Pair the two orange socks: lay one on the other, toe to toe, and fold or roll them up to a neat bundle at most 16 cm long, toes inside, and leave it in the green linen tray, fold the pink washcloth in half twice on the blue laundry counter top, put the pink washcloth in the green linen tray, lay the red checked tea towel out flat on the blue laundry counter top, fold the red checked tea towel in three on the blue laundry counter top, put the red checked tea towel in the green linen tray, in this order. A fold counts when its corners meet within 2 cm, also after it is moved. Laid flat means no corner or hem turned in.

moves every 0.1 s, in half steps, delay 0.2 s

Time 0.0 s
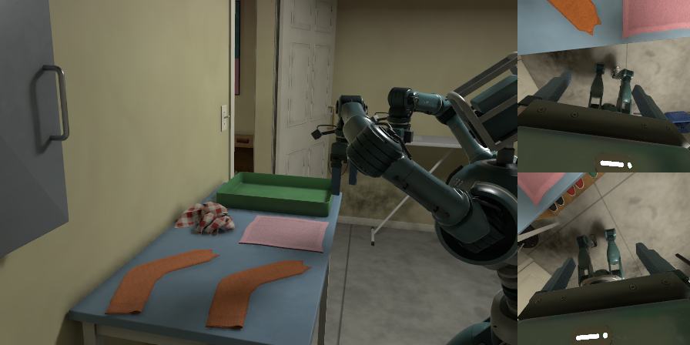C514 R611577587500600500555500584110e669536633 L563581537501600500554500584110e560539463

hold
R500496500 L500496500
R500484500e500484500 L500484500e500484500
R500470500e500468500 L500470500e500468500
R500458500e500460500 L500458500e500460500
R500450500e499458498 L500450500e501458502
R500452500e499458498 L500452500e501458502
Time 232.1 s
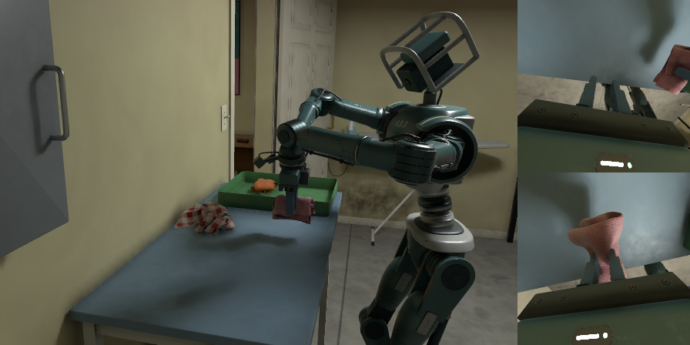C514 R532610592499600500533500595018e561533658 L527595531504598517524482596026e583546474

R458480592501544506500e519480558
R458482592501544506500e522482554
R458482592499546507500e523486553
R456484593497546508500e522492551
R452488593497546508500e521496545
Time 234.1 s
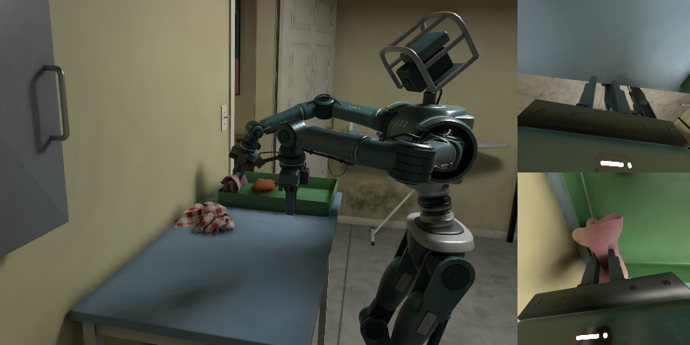C514 R483616681467594509591534477016e571542694 L527595531504598517524482596026e583546474

R529530491494502480500
R529520491494502476500
R528514492494502476500
R526512493493502474500
R524512494493500474500
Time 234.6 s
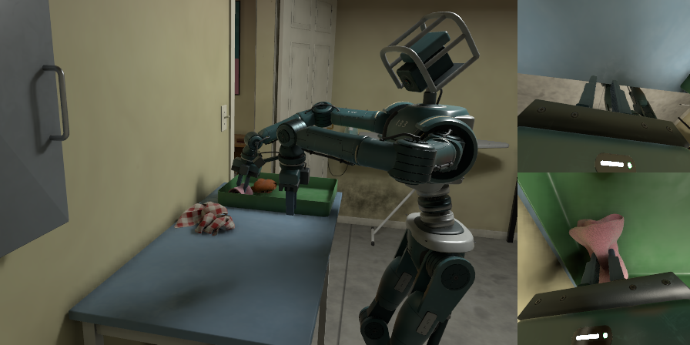C514 R489627680480598505595520475016e569549693 L527595531504598517524482596026e583546474

R518508495494500476500
R512506498495500478500
R510504497496500479500
R510504497496500479500
R509504500496500479500
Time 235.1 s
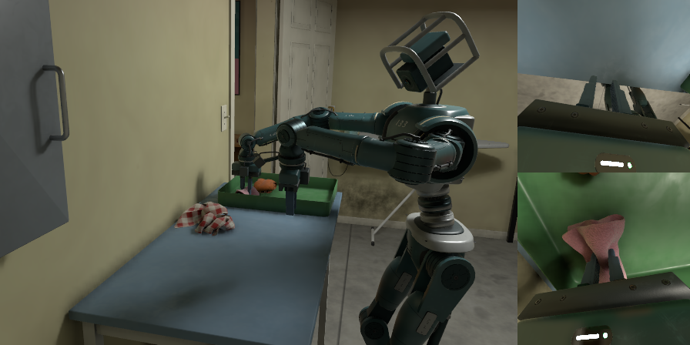C514 R495630679502600499597498474016e565554686 L527595531504598517524482596026e583546474

R508502498497500481500
R507502496
R505502497500500496500
R504500503499500498500
hold
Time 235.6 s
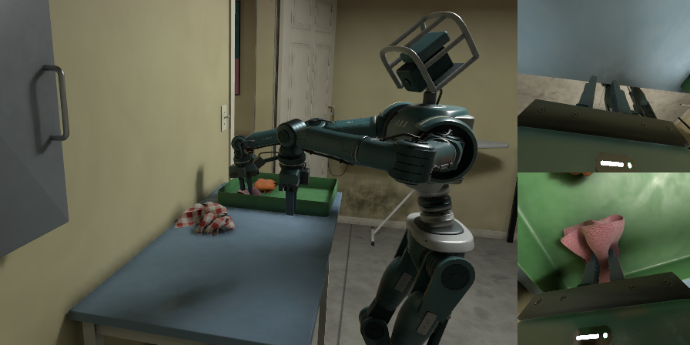C514 R496630678517599496595483474016e561562671 L527595531504598517524482596026e583546474

R503500501500500500510
R504502500500500500506
R505502502499500498521
hold
R504502498500500500532
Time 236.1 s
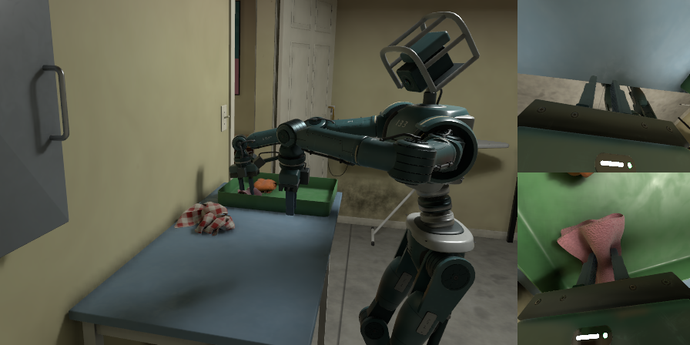C514 R497631678516599496595483474023e561561674 L527595531504598517524482596026e583546474

R504504498502500504500
R503504501503500505540
R503506501501500506540
R502508499501500506540
R502508499502500508540
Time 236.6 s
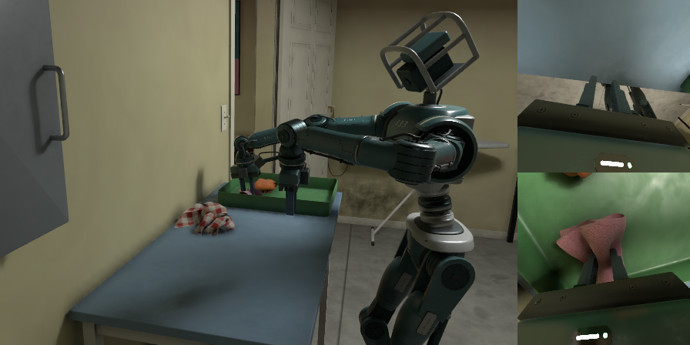C514 R498631678515599497596485474029e563559679 L527595531504598517524482596026e583546474

R502504499502500508532
R501484502502500508500
R500458500503500510509
R504432498503500514500
R506416495502500517488
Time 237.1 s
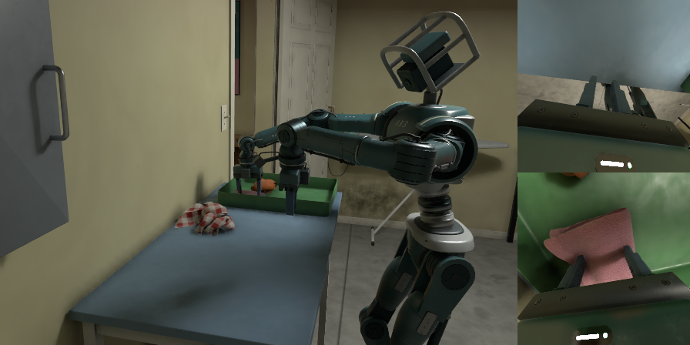C514 R498630678507600499596493474074e566554687 L527595531504598517524482596026e583546474

R506424495503500514500e527442531
R505446493503500510500
R502472495
hold
hold
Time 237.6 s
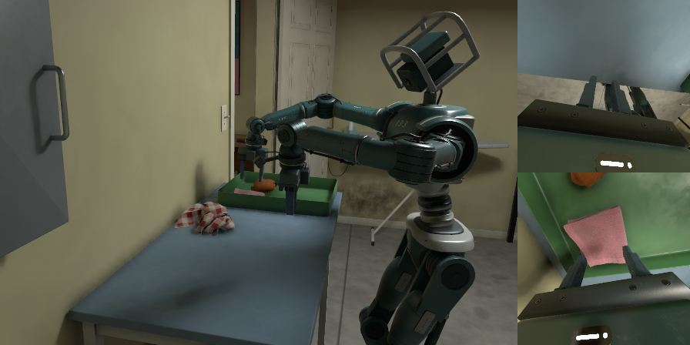C514 R499612676493600502596507475066e573540696 L527595531504598517524482596026e583546474

R500500500
hold
B503504504
B508510509
B513516515
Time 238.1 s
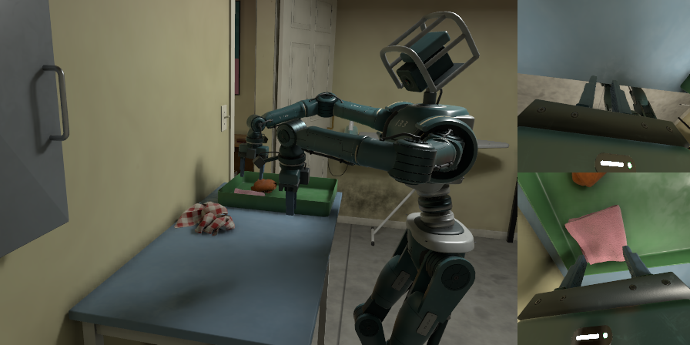C514 R499611676493600502596507475066e573539696 L527595531504598517524482596026e583546474

B518522521
B522527526
B525531530
B527533532
B528534533
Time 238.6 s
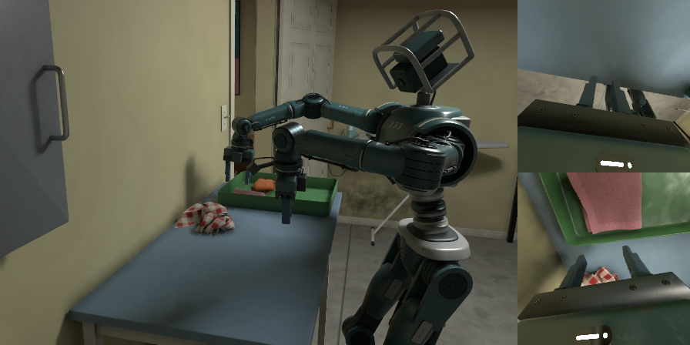C514 R483611654493600501598507482066e558539682 L523595512503598517516482597026e582546461

B527534533
B526533531
B524530528
B520525524
B516520520
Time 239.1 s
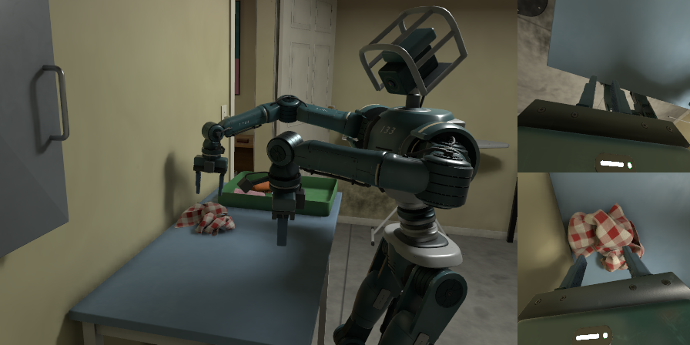C514 R461611616493600501600507494066e532539653 L518595479501598518504482598026e584546437

B512514514
B506508508
hold
hold
hold
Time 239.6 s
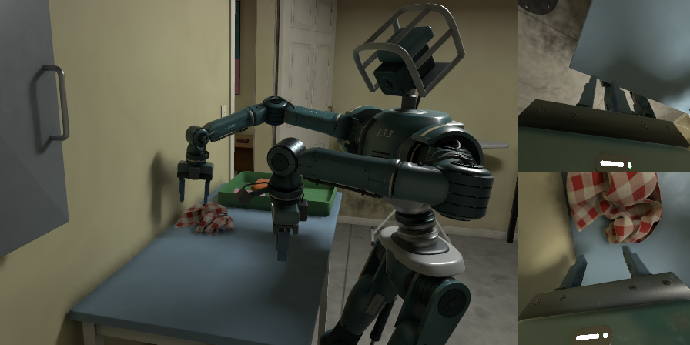C514 R453611597493600500600507500066e519539636 L517595464500598518498482598026e586546423

hold
hold
hold
hold
R497496504503488501500
R492492506504472503496
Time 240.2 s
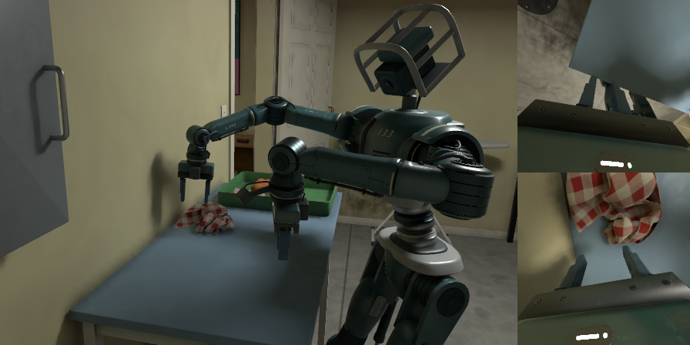C514 R453611598493600500600507500066e519539636 L517595464500598518498482598026e586546424

R489488508505458504500
R486486512509450504496
R484486513512444505500
R484486513510442506497
R484486513511442503500
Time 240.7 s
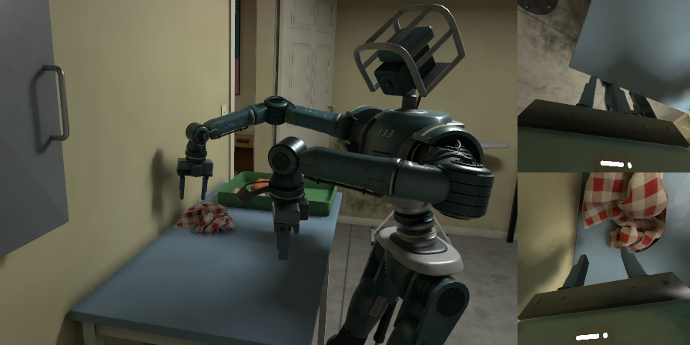C514 R451608600490599502595509529058e520539636 L517595464500598518498482598026e586546423

R484492513513442502497
R484508513513444504500
R484524513513444504500
R486546512513444502500
R486564512513448502496e492526493
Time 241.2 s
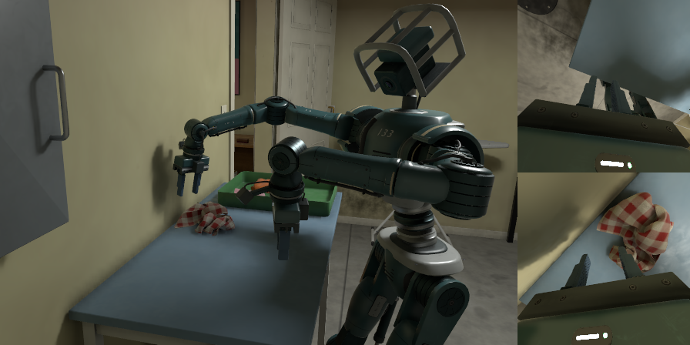C514 R446606603484599506565506576052e520540636 L517595464500598518498482598026e586546423

R487562509513458502500
R492546506510470502500
R497524504504484500500
R498508501
R500500500
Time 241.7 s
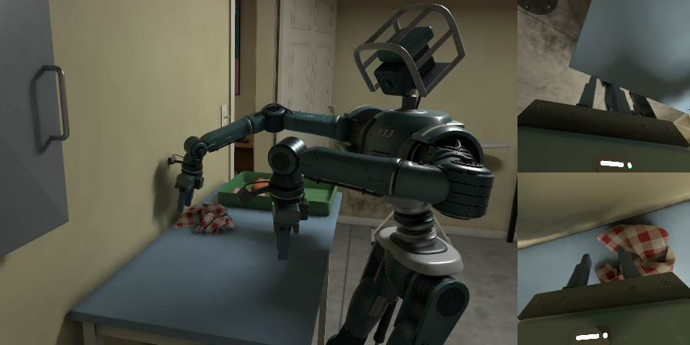C514 R443621606479597509527497596048e518546635 L517595464500598518498482598026e586546423

hold
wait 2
R501500502
hold
R501500502
hold
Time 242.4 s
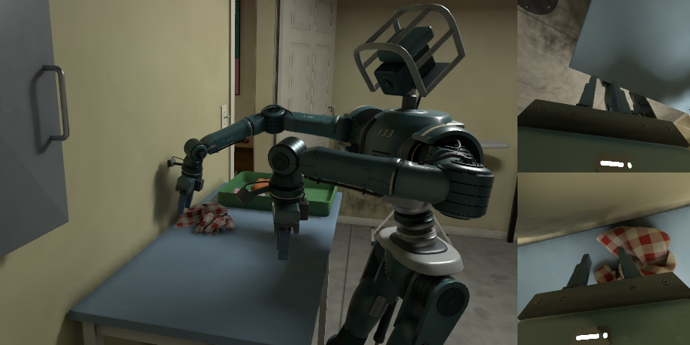C514 R443621606479597509525497597048e518547635 L517595464500598518498482598026e586546423

hold
hold
R496518502
R492538506
R489552506
R488556504
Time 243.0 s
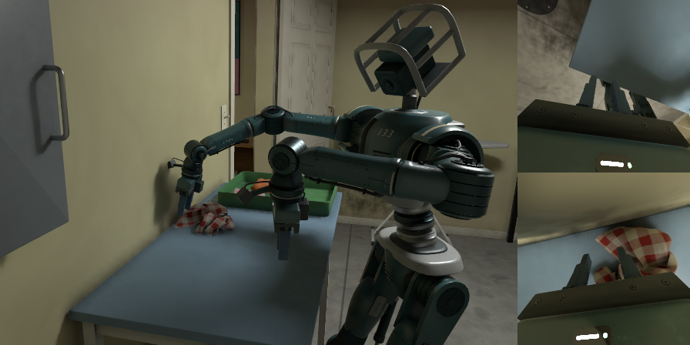C514 R442624607479597509525496597048e518547635 L517595464500598518498482598026e586546423

R490550503
R493538504
R496520500
R498506501500498500491
R500508504
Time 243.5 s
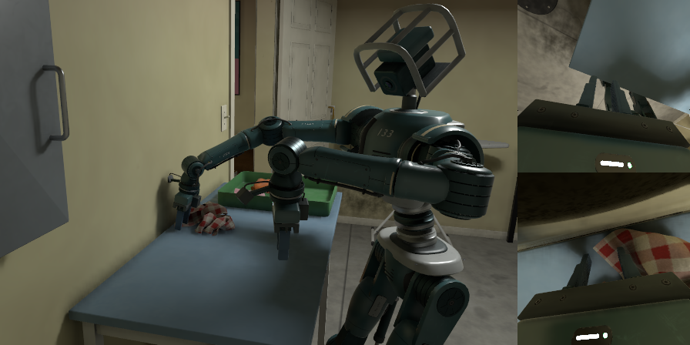C514 R440636608479597509525497597048e516556630 L518595464500598518498482598026e586546423

R503508510500500500486
R504508512
R503508510500500500489
R504508512
R503508510500500500490
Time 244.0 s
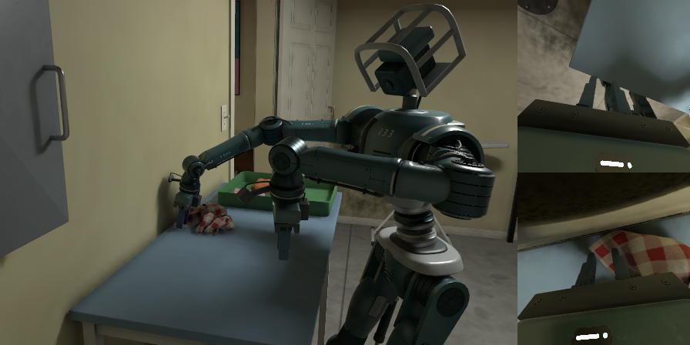C514 R440636610479597509524497597024e517556631 L518595464500598518498482598026e586546423

R504508512
R505508509499500498495
R504508512499500498495
R503508510
hold
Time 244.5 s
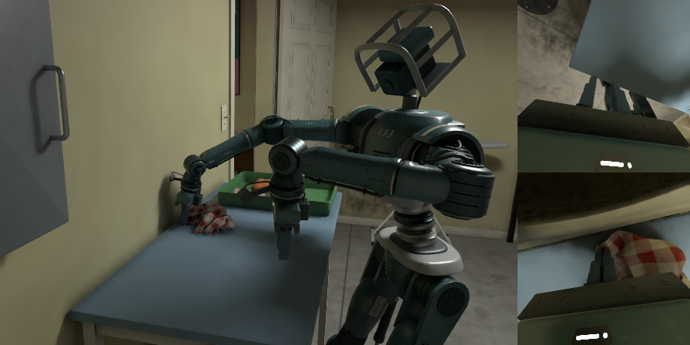C514 R441636612479597508524497597002e517556634 L518595464500598518498482598026e586546423

R503506505
R506490503
R510468502
R513440500
R518422495
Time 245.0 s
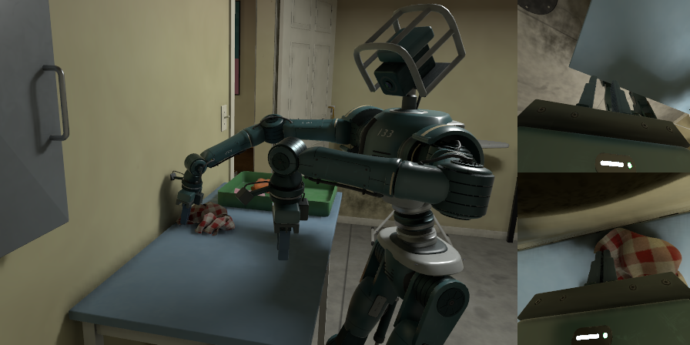C514 R442634613479597508524497597002e518555635 L517595464500598518498482598026e586546423

R520418494
R518422495e515452519
R514438497e511462512
R511456499e509474509
R504478500
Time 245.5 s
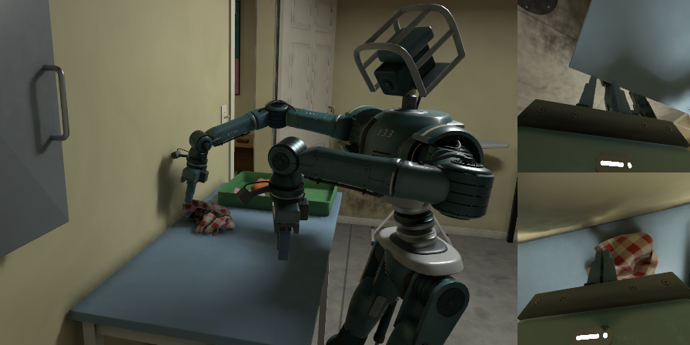C514 R446614612479597508524497597002e521543642 L517595464500598518498482598026e586546423

hold
hold
hold
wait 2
R505480493500498500500 L502496504504492500500
R513456486498496501500 L503490510507484501503
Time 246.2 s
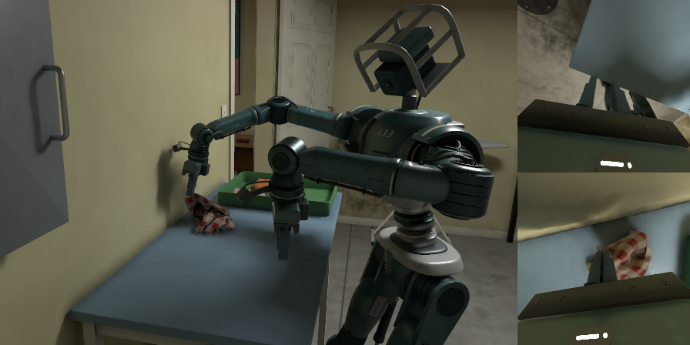C514 R447610612479597508524497597002e523540643 L517595464500598518498482598026e586546423

R520430478496494500500 L506482515512476501500
R524416476495494498500 L507478517515470499503
R525408474495492498500 L506478520517468498500
R526408473496490500500 L507478521519466497500
R525406471496492500500 L507476521518466495500
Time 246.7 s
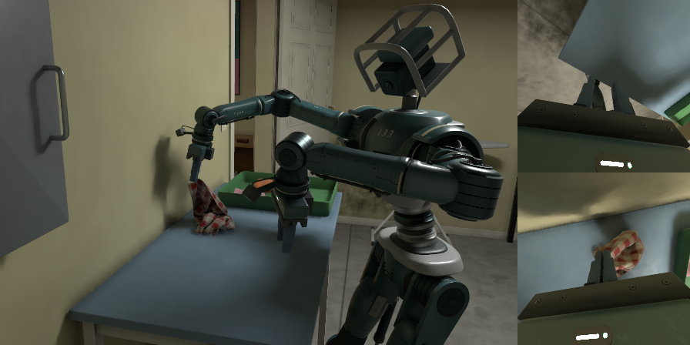C514 R452593607479598504519500598002e525534646 L518591468496596527478473594031e589546423

R525406471495492498500e513460495 L507476521520468494505
R527408470495490498500e514458493 L506476520520468494500
R529412469496490500500 L506476520521468493500
R532416465494490501500 L507476521522468491500
R534420462493488499500 L508474523522466491504
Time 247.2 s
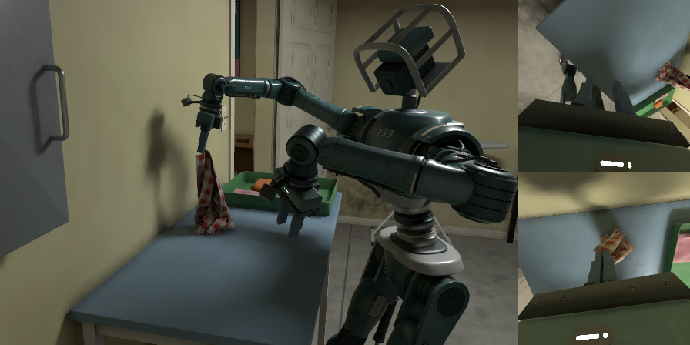C514 R459567599479598497510505599002e530523646 L520584474489590542449459576036e594547421

R535424459493488499500 L508474523524466490500
R539428457492488502500 L508474523525468487503
R541434454492486502500 L508474523527468486500
R541440454491486500500 L508472523527468486500
R542446451491486500500e511476490 L508472523526470484500
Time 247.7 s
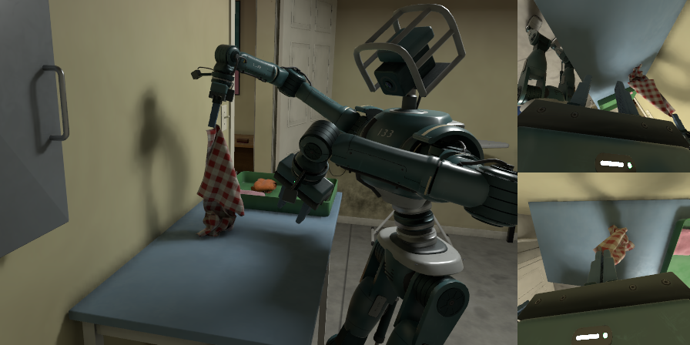C514 R470545588478597488499512599002e533516644 L522577480483581556424452545043e599548420

R546450449492486502500e513476491 L506474524527470482505
R547452451490484503500e511480490 L507474526527472482500
R547452451490484503500 L508474523527472482500
R546452449490486503500 L508472523528474481500
R546452449490486503500 L508472523530476480504
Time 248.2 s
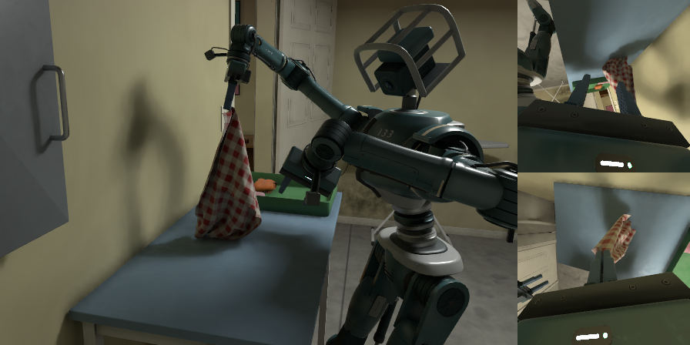C514 R482531574479595477484520597002e535509641 L524569487476568569409460508048e604548419

R546452449490484503500 L508474523529476478500
R546452449491484505500 L508474523529478478503
R546452449489486506500 L508474523531478477500
R544454450489486506500e511478483 L508474523529480478500
R538462460491488505500 L506478520524484481500
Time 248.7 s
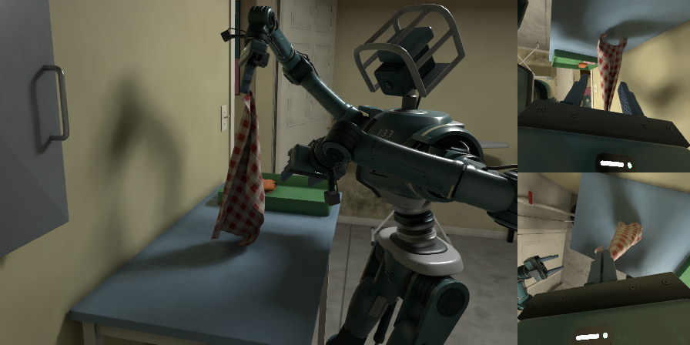C514 R495517560480592466470527591002e537504636 L526562493471552580404481478055e608550419

R527472470495492503500 L506484515518490484500
R514484484496496502500 L502492508511494492500
L499496503504498498500
R500500500
L500500500
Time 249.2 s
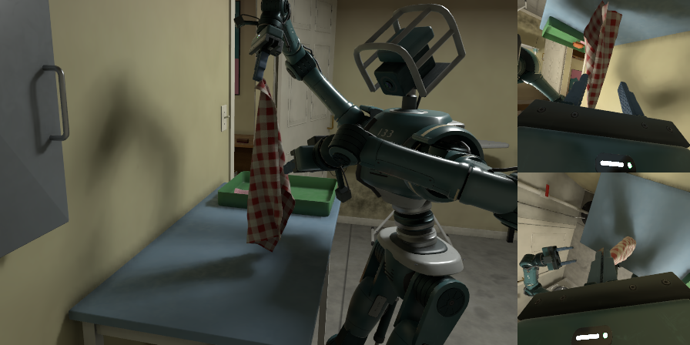C514 R503509551480589459462532587002e539500632 L527557497468542585406500465055e611550419

hold
hold
hold
R498502501
hold
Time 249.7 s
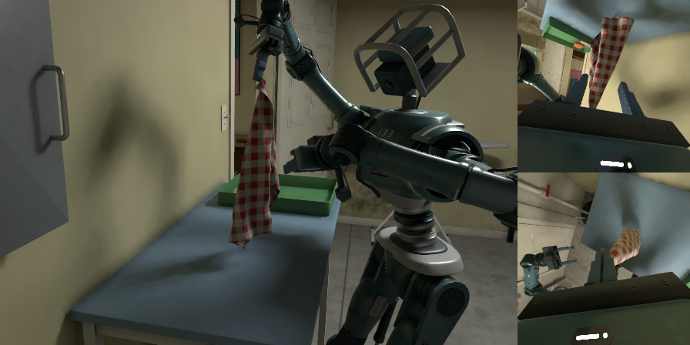C514 R502509551480589459462532587002e539500632 L527557497468542585406500465055e611550419

R499500498
hold
hold
hold
hold
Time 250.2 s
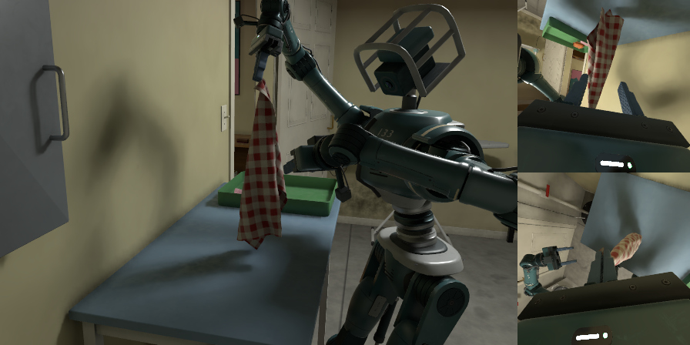C514 R502510551480589459462532587002e539500632 L527557497468542585406500465055e611550419

hold
hold
hold
hold
hold
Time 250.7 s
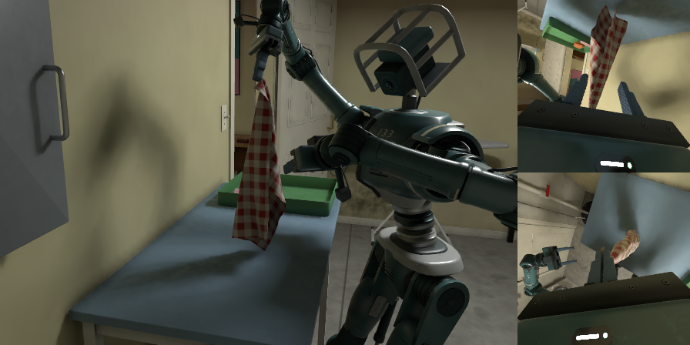C514 R502510551480589459462532587002e539500632 L527557497468542585406500465055e611550419

hold
hold
hold
hold
hold
